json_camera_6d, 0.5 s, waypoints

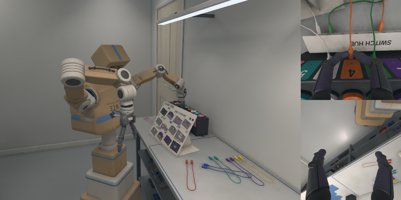R -105 196 953, 0 97 25, 39 -23 89, 126, tips 0 -74 146, 0 74 147. L 268 146 1801, 0 97 25, -29 -24 93, 4, tips 0 11 143, 0 -10 143. Base. Camera 699, 0 -97 -25
{"right": {"position": [-0.105, 0.196, 0.953], "rotation": [-0.920, -0.098, 0.379, 0.391, -0.232, 0.891], "gripper": 0.126, "thumb": [0.000, -0.074, 0.146], "index": [0.000, 0.074, 0.147]}, "left": {"position": [0.268, 0.146, 1.801], "rotation": [-0.957, 0.075, -0.282, -0.291, -0.236, 0.927], "gripper": 0.004, "thumb": [0.000, 0.011, 0.143], "index": [0.000, -0.010, 0.143]}, "base": [0.000, 0.000, 0.000]}

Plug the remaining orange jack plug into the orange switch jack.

{"right": {"position": [-0.105, 0.196, 0.953], "rotation": [-0.920, -0.099, 0.378, 0.391, -0.231, 0.891], "gripper": 0.126, "thumb": [0.000, -0.074, 0.146], "index": [0.000, 0.074, 0.147]}, "left": {"position": [0.279, 0.145, 1.805], "rotation": [-0.957, 0.075, -0.282, -0.291, -0.236, 0.927], "gripper": 0.000, "thumb": [0.000, -0.022, 0.120], "index": [0.000, 0.035, 0.107]}, "base": [0.000, 0.000, 0.000]}
